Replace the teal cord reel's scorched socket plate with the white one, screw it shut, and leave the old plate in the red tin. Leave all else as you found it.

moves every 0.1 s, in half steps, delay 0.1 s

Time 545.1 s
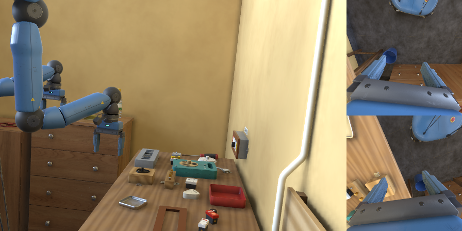C508 R440592608500600500403500524094e377555564 L357571683500600500403500524094e306538627

hold
B501500499
B503501496
B505501491
B508502487
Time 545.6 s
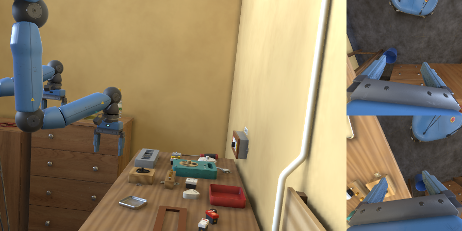C508 R440592608500600500403500525094e377555564 L358571683500600500403500524094e306538627

B511502483
B514503479
B516503475
B519504471
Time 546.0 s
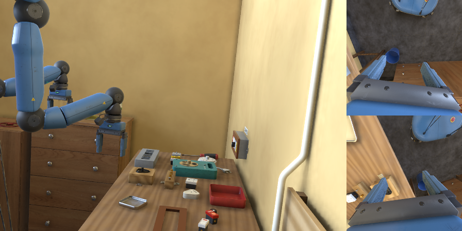C508 R443592606500600500404500529094e378555566 L365571685500600500404500529094e310538633

B521504467
B523504464
B525504460
B528505457
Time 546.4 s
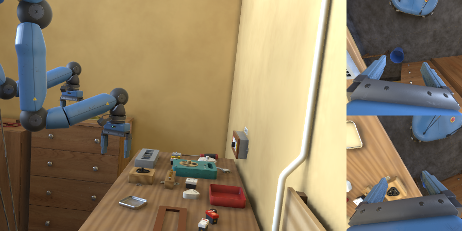C508 R448591603500600500408500539094e379555569 L378571689500600500408500539094e319538642

B530506454
B531506451
B532505449
B534505446
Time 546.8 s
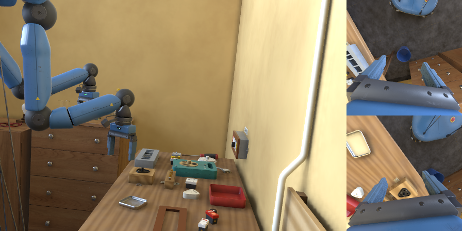C508 R455592596500600500415500553094e381555573 L400571693500600500415500553094e332538655

B536506445
L502500499 B537506443
B538506441
B539506439
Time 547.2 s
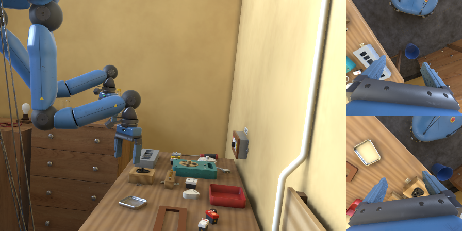C508 R462592588500600500426500567094e385555578 L425571692500600500426500567094e351538667

B539507439
B539507438
B540506438
B540506438
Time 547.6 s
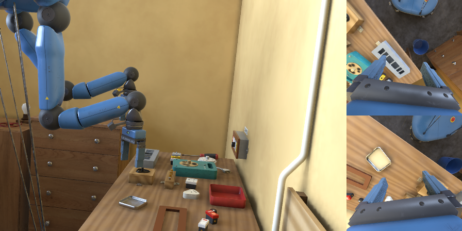C508 R468592578500600500440500580094e390555583 L451571687500600500440500580094e373538676

B540506438
B539507438
B539507439
B538506441
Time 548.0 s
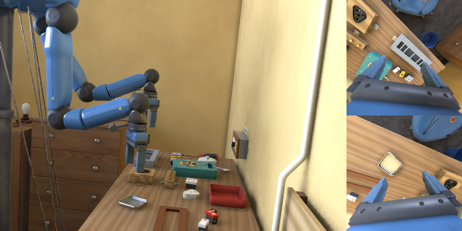C508 R471592566500600500457500590094e396555586 L476571677500600500457500590094e398538681

B538506442
B536506443
B535506445
B533506447
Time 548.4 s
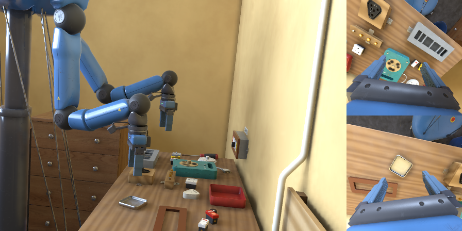C508 R473592555500600500473500596094e402555588 L497571663500600500473500596094e421538681

B532506450
B530505453
B529505456
B527505458
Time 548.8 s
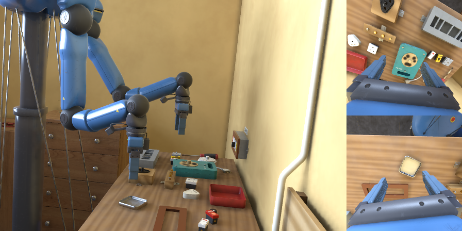C508 R472592546500600500488500599094e408555589 L513571649500600500488500599094e441538678

B524504462
B522504465
B520504469
B517504473
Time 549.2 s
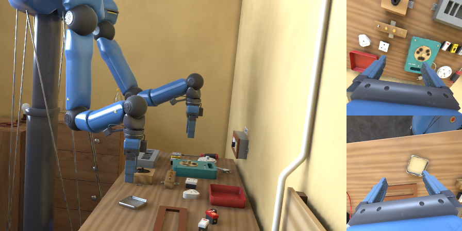C508 R471592539500600500499500600094e412555589 L523571638500600500499500600094e456538673

R498498501 B514503477
B512502481
B510502485
B507502489
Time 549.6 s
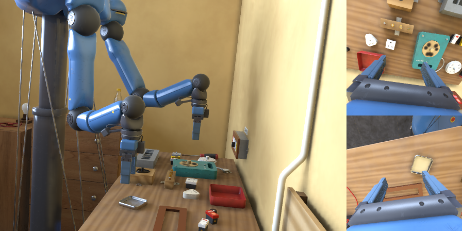C508 R470592534500600500507500600094e415555589 L529571628500600500507500600094e464538670

B504501493
hold
hold
hold
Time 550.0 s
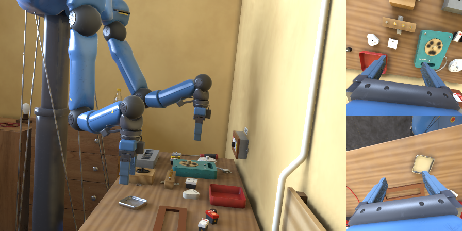C508 R469592533500600500509500600094e416555589 L530571626500600500509500600094e467538669

hold
hold
hold
L502510508500500500460
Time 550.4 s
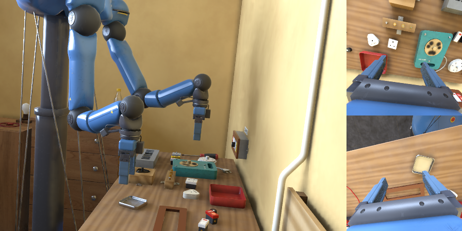C508 R469592533500600500509500600094e416555589 L530571626500600500508500600094e467538669

L501518520500500500460
L504520543500500500460
L508520568
L512520588500500500461
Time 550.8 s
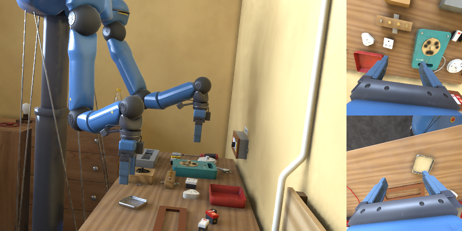C508 R469592533500600500509500600094e416555589 L531575633500600500509500600076e466540671

L514518601
L514516605
L515514607
L515510607
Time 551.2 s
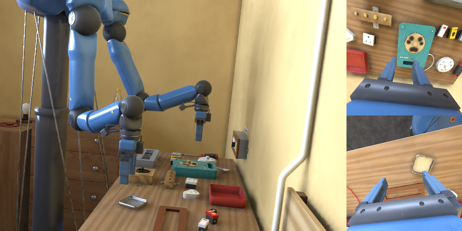C508 R469592534500600500509500600094e416555589 L534579653500600500509500600044e463544682

L514506605
L514504605
L517502606
L515506607
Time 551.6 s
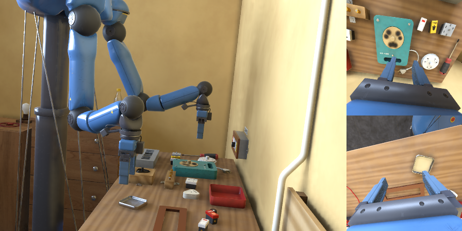C508 R469592533500600500509500600094e416555589 L538580679500600500509500600044e462545691

L514512605
L514516605
L516514604
L516514604
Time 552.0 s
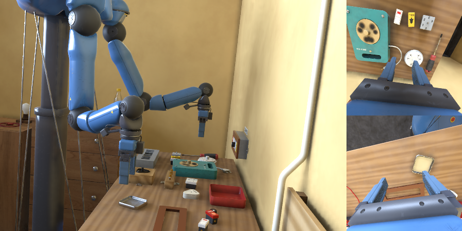C508 R469592533500600500509500600094e416555589 L541583703500600500509501600044e464545699

L516516604
L515524603
L513532599
L512554584
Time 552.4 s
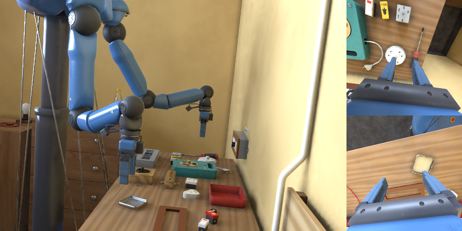C508 R469592533500600500509500600094e416555589 L545587723500600499509501600044e468542707

L509572561
L504570534
L502558512
L500532500
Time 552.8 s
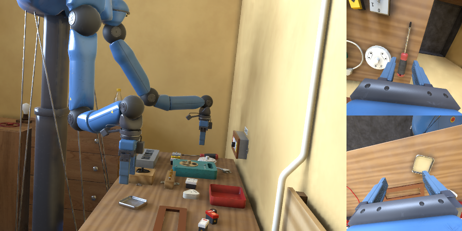C508 R469592534500600500509500600094e416555589 L546603738499600500509501600044e471540713

L499508498
hold
hold
hold
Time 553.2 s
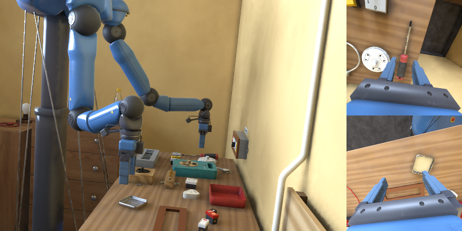C508 R469592533500600500509500600094e416555589 L546605738500600500509500600044e471540714

L502524499
L503546501
L501552502
L500550500
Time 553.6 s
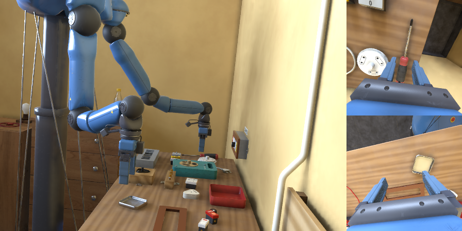C508 R469592533500600500509500600094e416555589 L547612738500600500509500600044e472539714

L499542498
L500528500
L500512500
hold
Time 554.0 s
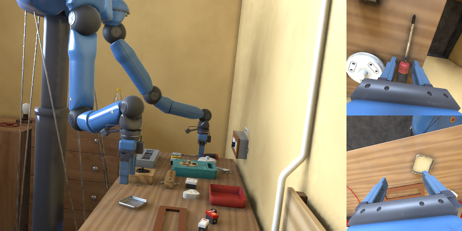C508 R469592533500600500509500600094e416555589 L547620738500600500509500600044e474537715

hold
L500500500500498500460
L500500500500498500460
L500500500500500500460
hold
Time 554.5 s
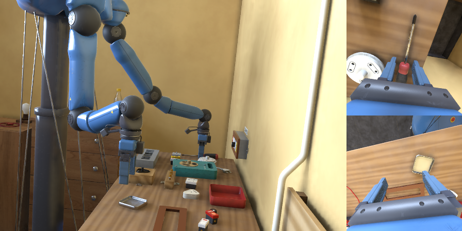C508 R469592533500600500509500600094e416555589 L547620738500600500508500600044e474537715

L500498500500500500460
hold
hold
hold
hold
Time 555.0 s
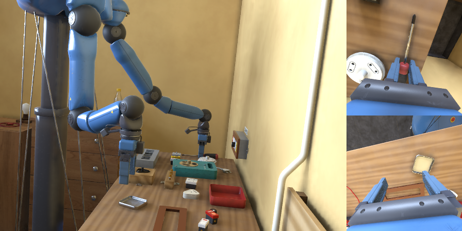C508 R469592533500600500509500600094e416555589 L547620738500600500508500600027e474537715

hold
R500494500 L498494501
R500482500e500482500 L498482501e497484499
R500466500e500464500 L500466500e500464500
R498456501e500456500 L500454500e500456500
R498458501e500458500 L499456498e499460498
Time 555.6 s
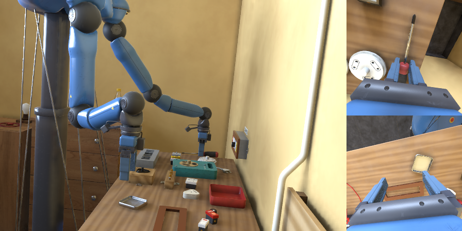C508 R469587533500600500509500600094e416551589 L547616738500600500508500600027e474533715

R499466498e498462501 L500466500e500460500
R499482498e498478501 L500482500e503476501
R500496500
hold
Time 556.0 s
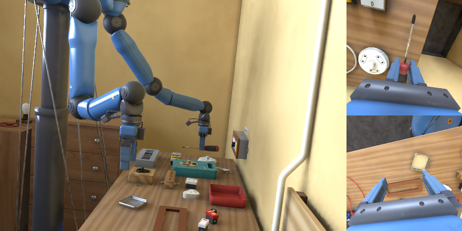C508 R469580533500600500509500600094e416543589 L547609738500600500508500600027e474526715

hold
hold
R522500509501508497462 L498480501
R549500517503516494500 L499458498497504499500
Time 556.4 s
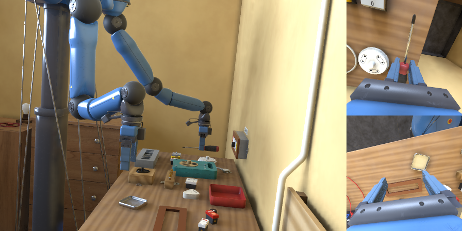C508 R469580533500600500509500600094e416544589 L547609738500600500508500600027e474526715

R576500528506524490500 L499434489491520500500
R593498540510530488500 L499416476482538500500
R596496550512532489500 L497414454471554497500
R595494557514532488500 L496422435467564492500
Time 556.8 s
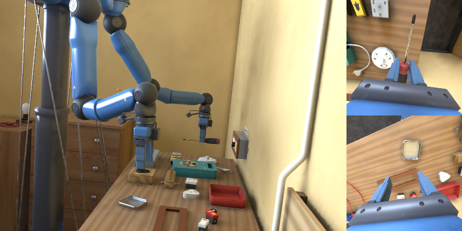C508 R485580540507600504526495597063e420543585 L546595735500600493523507597027e471528714

R591494563515532490500 L494440420465566489500
R587492568519532493500 L492460410463568485500
R582490572520530494500 L491476404463566481500
R577488579521530496500 L491486401463564476500
